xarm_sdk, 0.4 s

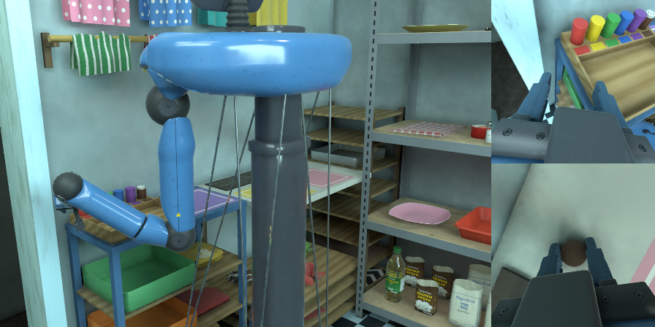R 494 -838 749, 28 -42 -87, -84 -55 0, 36. L 404 332 856, 73 -43 -53, -51 -86 0, 60. Base. Camera -889 970 1323, 66 -71 -24, -74 -68 -1
right.set_servo_cartesian([493.7, -838.2, 748.8, -179.8, -30.1, -56.8])
right.set_gripper_position(323)
left.set_servo_cartesian([403.8, 332.3, 856.2, -179.8, -57.8, -31.0])
left.set_gripper_position(543)
base.move(0.0, 0.0, 0.0)

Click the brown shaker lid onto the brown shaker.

right.set_servo_cartesian([490.5, -828.5, 768.5, -179.7, -30.1, -56.8])
right.set_gripper_position(3)
base.move(-0.1, -0.1, 0.0)
